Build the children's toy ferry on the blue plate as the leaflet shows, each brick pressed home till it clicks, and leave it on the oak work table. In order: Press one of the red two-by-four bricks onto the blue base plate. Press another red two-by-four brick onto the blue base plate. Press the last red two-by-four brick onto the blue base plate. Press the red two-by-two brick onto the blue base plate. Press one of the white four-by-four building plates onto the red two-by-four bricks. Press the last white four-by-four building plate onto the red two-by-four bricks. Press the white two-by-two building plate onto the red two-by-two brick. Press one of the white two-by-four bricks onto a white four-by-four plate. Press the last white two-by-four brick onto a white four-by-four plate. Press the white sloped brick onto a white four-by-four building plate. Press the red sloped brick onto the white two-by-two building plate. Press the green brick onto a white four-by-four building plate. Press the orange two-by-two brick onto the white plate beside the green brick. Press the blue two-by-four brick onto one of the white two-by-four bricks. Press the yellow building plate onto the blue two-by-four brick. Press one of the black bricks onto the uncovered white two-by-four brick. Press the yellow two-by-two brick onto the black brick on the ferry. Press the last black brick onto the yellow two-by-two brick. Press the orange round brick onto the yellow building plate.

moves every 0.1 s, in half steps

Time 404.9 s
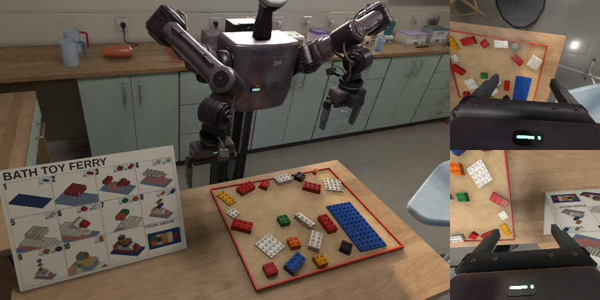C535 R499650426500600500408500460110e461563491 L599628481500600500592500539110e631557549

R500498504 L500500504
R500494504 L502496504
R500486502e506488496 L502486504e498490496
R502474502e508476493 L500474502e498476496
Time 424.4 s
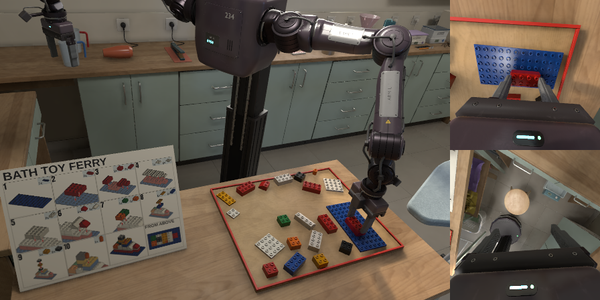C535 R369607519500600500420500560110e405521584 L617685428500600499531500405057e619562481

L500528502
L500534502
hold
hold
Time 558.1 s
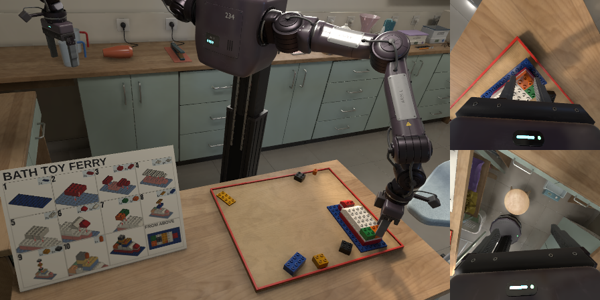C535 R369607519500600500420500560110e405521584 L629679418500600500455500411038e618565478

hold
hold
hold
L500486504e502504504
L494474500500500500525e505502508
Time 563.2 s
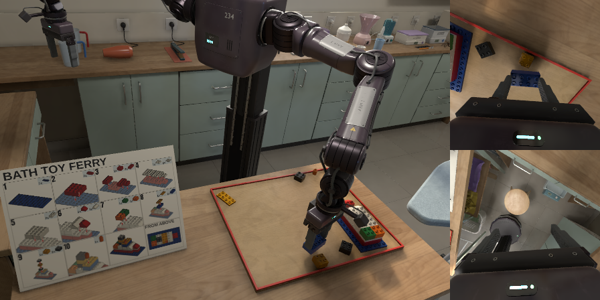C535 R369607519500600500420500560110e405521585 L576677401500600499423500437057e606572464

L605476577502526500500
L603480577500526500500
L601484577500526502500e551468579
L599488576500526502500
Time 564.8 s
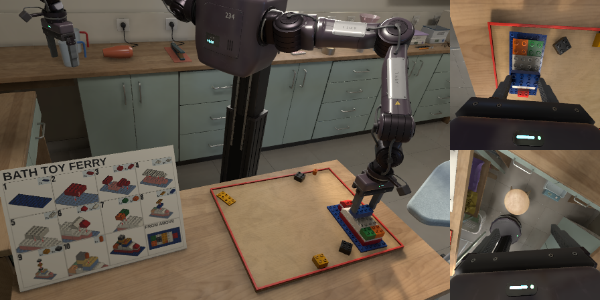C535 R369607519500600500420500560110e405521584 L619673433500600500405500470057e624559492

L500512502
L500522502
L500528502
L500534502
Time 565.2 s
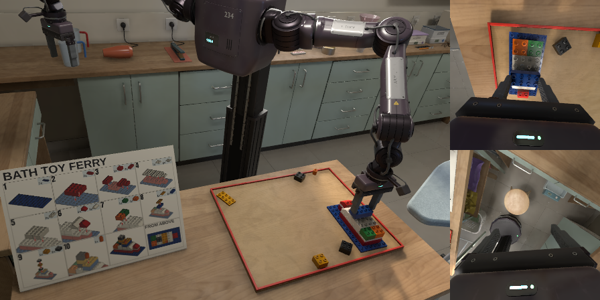C535 R369608520500600500420501560110e405521584 L619674433500600499405500469057e624559491

hold
hold
hold
hold
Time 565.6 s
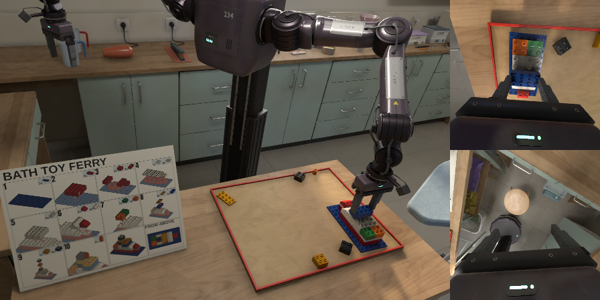C535 R368608520500600500420501560110e405521584 L619674433501600499405500469057e624559491

L500516502e500508498
L500500502e505506510
L500492502e502502506
L500490502
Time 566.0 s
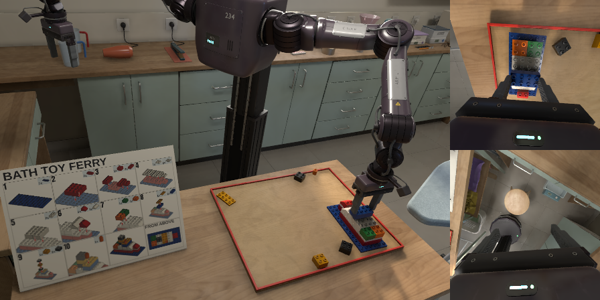C535 R369607518500600500420500560110e405521584 L619674432500600500405500470057e624560493

hold
hold
hold
hold
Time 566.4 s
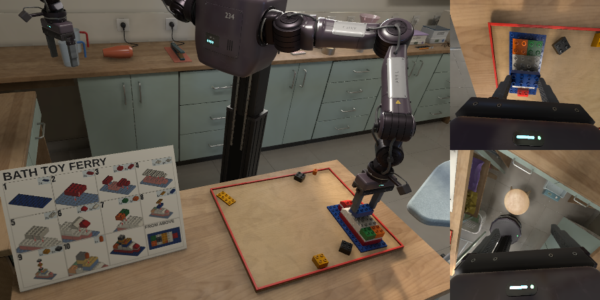C535 R369607519500600500420500560110e405521584 L619672433500600500405500470057e625559493

hold
hold
hold
hold
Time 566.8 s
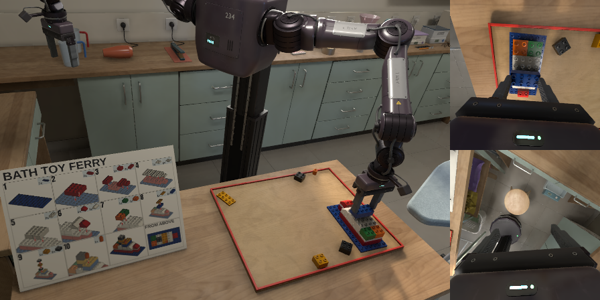C535 R369607519500600500420500560110e405521584 L619673432500600500405500470057e625559493

hold
hold
hold
L500502502
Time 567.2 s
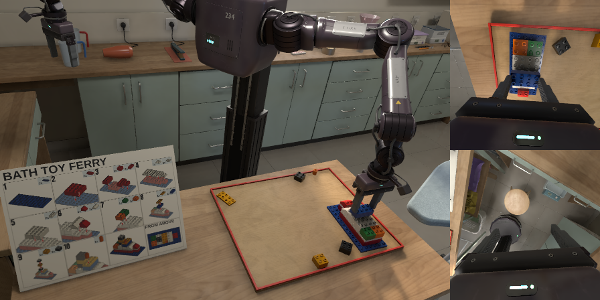C535 R369607519500600500420500560110e405521584 L619673433500600500405500470057e625559493

L500504504
L500506504
L500508502
L500514502
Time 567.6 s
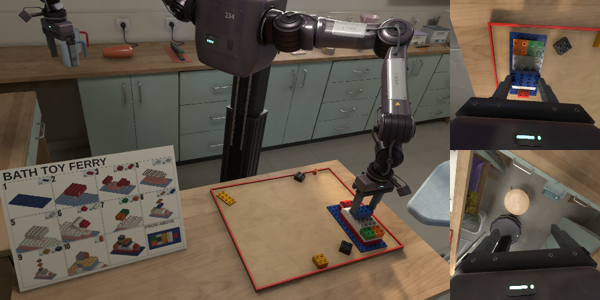C535 R369607519500600500420500560110e405521584 L619674433500600500405500470057e624559492

L500522502
L500528502
L500534502
L500536502
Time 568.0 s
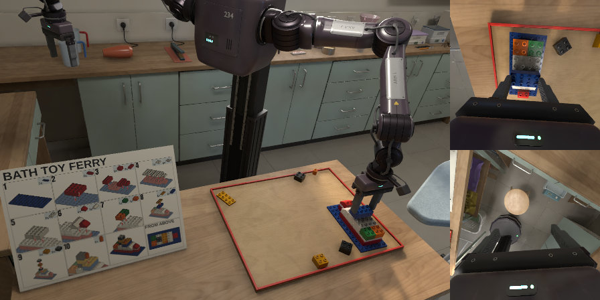C535 R368608520500600500420501560110e405521584 L619674433501600499405500469057e624559491

hold
hold
L500516502
L500500502
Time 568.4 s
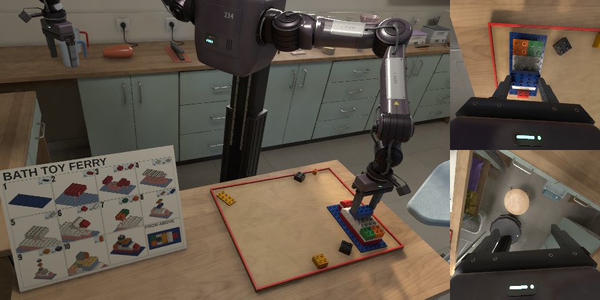C535 R369608519500600500420500560110e405521584 L619674433501600499405500469057e624560492

L500492502
L498490502
hold
L499494508
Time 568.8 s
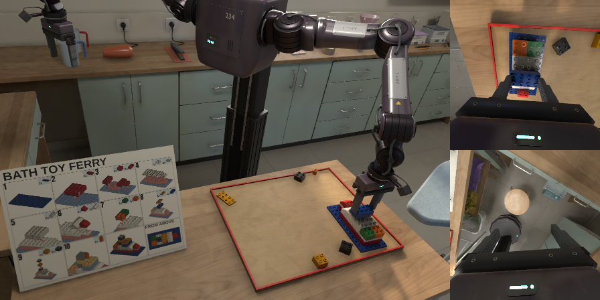C535 R369607519500600500420500560110e405521584 L619673433500600500405500470057e624559493

hold
hold
hold
hold
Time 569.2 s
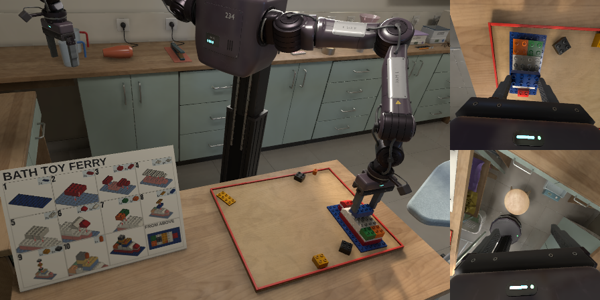C535 R369607519500600500420500560110e405521584 L619673433500600500405500470057e624559493

L500502502
L500504502
L500506502
L500508502
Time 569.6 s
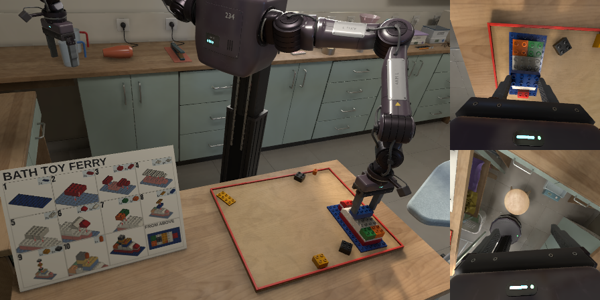C535 R369607519500600500420500560110e405521584 L619674432500600500405500470057e624559492

L500514504
L500520504
L500528504
L500530502
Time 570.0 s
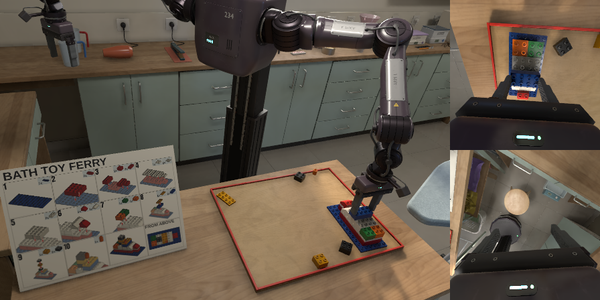C535 R369607520500600500420500560110e405521584 L619675432500600499405500469057e624559491

L500528504
hold
hold
L500514504502500500514
L500500504502500500509
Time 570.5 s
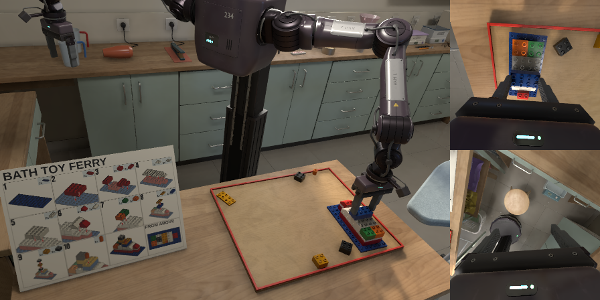C535 R369608519500600500420500560110e405521584 L619675432500600499405500469057e624559491

L500498504
L500498504500500500500
hold
hold
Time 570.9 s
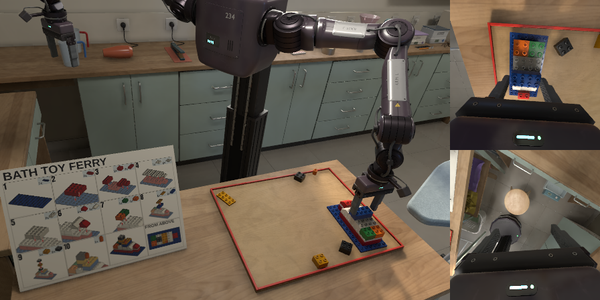C535 R369607519500600500420500560110e405521584 L620675433500600500405500469066e624559492

hold
hold
hold
L500498502
hold
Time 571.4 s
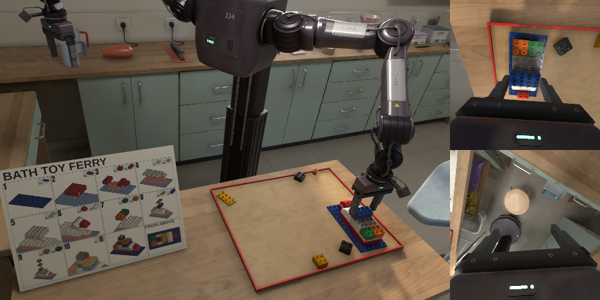C535 R369607519500600500420500560110e405521584 L619675433500600500405500469066e624559492

L498490502
L498480502
L482476507500498500500e505504512
L449482513500494500500
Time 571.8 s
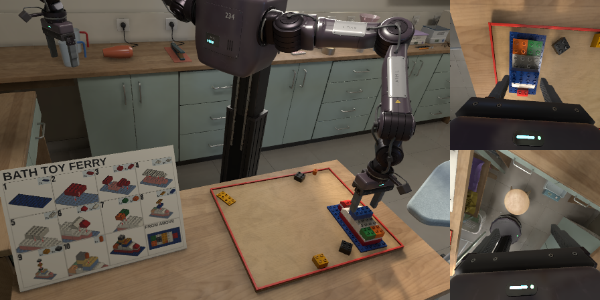C535 R369607519500600500420500560110e405521584 L618672433500600500405500469066e625559494

L415494520500490500465
L393504523500486500500
L381510524500484500500
L379512526500484500500
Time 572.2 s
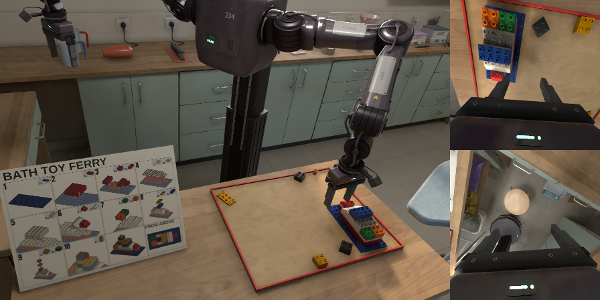C535 R369607519500600500420500560110e405521584 L596672437500600500409500460060e624560491

L380514528500486500500
L382514528500486502500
L382516528500484502500
L381516526500484500500
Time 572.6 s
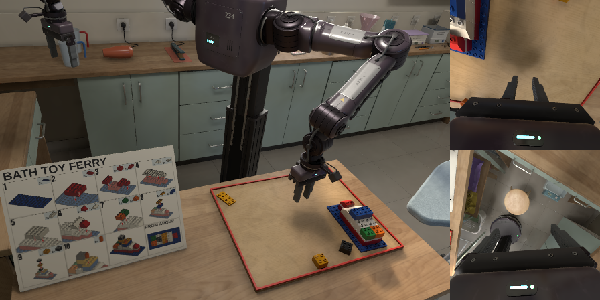C535 R369607519500600500420500560110e405521584 L569676443500600500414500449031e619565480

L379516526500484500500
L381516526500484500500
L381518526500486500500
L381518526500486500500e411538424
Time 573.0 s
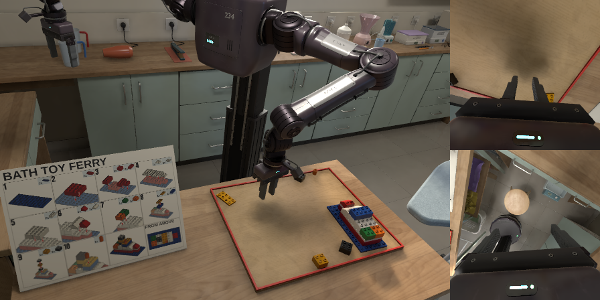C535 R369607519500600500420500560110e405521584 L546679447500600500420500441031e605574464

L385516526500484500500
L393514523498486500500
L409514524500488502500
L433508517500490500500
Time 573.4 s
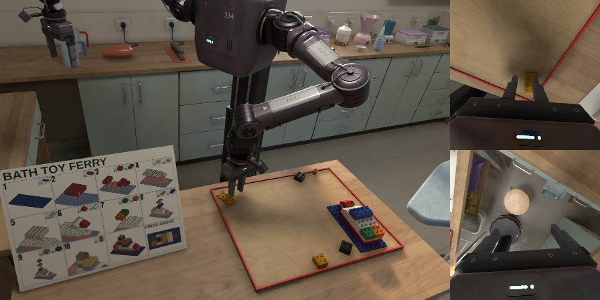C535 R369607519500600500420500560110e405520585 L519683453500600500427500431031e586581452

L460504509
hold
L500500502
L502500502500500502500
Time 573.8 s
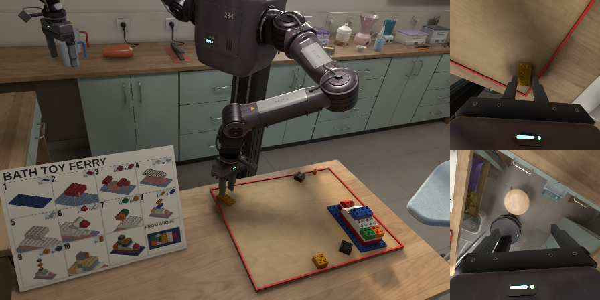C535 R369607519500600500420500560110e405520585 L514684454501600500429501430031e580583450

L502498502
L502498502
L502508502
L502524502500498500500
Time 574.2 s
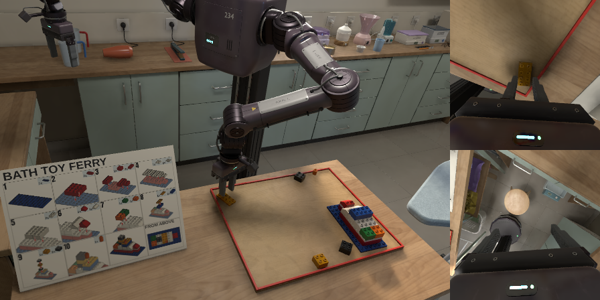C535 R369607519500600500420500560110e405520585 L514684454500600500429500430031e581583450

L502532502
L502526502
L502516502
hold
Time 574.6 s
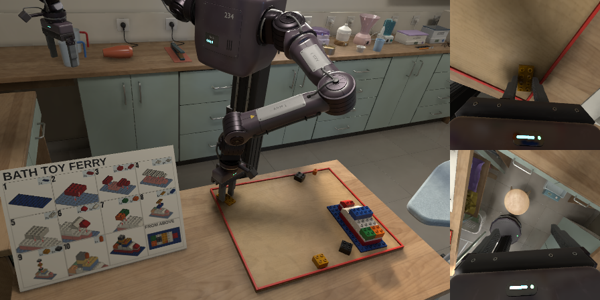C535 R369607519500600500420500560110e405520585 L514691454500600500429500429031e579586450

hold
L500498502498500500488
hold
L502500502500500500500
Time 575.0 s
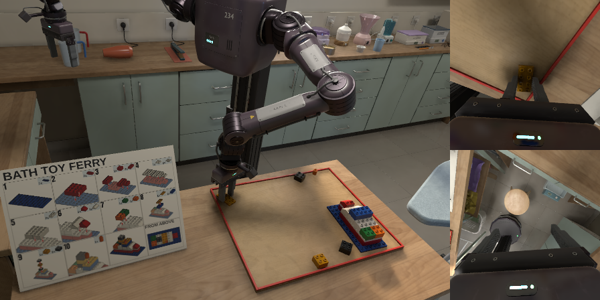C535 R369607519500600500420500560110e405520585 L514691454500600499429500429031e579586450

hold
hold
hold
L502500500500500500493
L502500500500500500504
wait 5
L500486502
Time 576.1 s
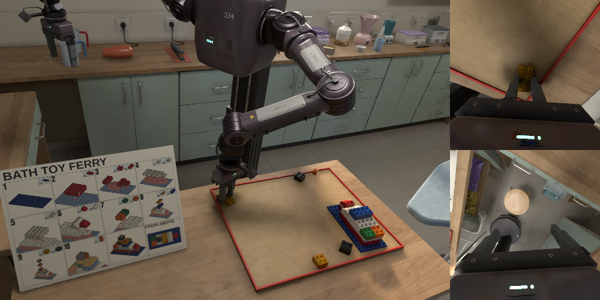C535 R369607519500600500420500560110e405520585 L514691454500600500429500429025e579586450

L506472500500498500500e504486498
L530460496500492500500e528472504
L560454492500484500500
L589456486500474500500
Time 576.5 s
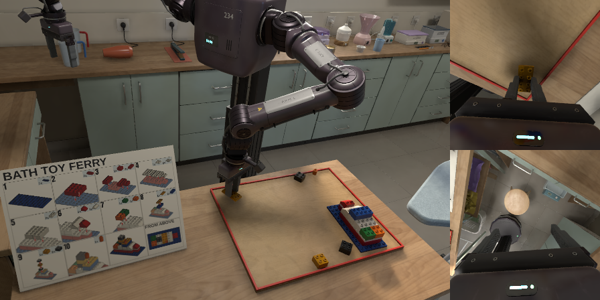C535 R369608519500600500420500560110e405520585 L520683453500600500434500425025e587581452

L611464479500468500500
L621470476500464500500
L621474478502464500500
L621478478500464500500
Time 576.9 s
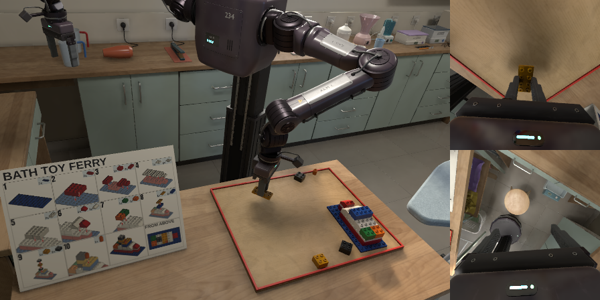C535 R369607519500600500420500560110e405521585 L542676448500600500453500412025e608571466

L619480478500464500500
L621482478500464500500
L621484476500464500500e543478569
L623486478500464500500
